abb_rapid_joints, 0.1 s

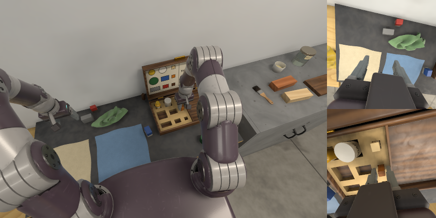R joints 9 51 20 85 0 23 -13, 481 -254 54, 0 0 -100, 8 -100 0, 28. L joints 20 25 13 109 6 23 -21, 449 320 216, 18 2 -98, 8 -100 -1, 70. Torso joints 833. Base. Head -14 57. Camera 11 -17 835, 52 -13 -84, -25 -97 0
T_ROB_R: MoveAbsJ [8.8,50.9,20.4,85.5,-0.2,23.0,-13.2], vmax, fine, tool0;
T_ROB_R: g_MoveTo 28.1;
T_ROB_L: MoveAbsJ [20.0,24.8,13.2,108.7,6.2,23.1,-20.7], vmax, fine, tool0;
T_ROB_L: g_MoveTo 70.0;
Set_torso [832.6];
Set_base [0.0,0.0,0.0];
Set_head [-14.3,57.3];

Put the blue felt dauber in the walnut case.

T_ROB_R: MoveAbsJ [8.8,49.3,20.3,86.6,-0.2,23.5,-13.2], vmax, fine, tool0;
T_ROB_L: MoveAbsJ [20.1,24.8,13.2,108.8,6.2,23.1,-20.8], vmax, fine, tool0;
Set_base [-0.1,0.1,0.0];
